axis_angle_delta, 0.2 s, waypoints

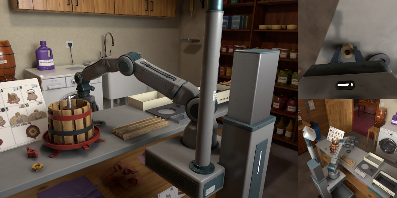R 701 235 777, 0 -1 -100, -81 -59 0, 39. Base. Camera -539 772 1265, 74 -61 -28, -63 -78 1

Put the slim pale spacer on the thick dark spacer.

position: 0.0 0.0 0.0; gripper: 2.9
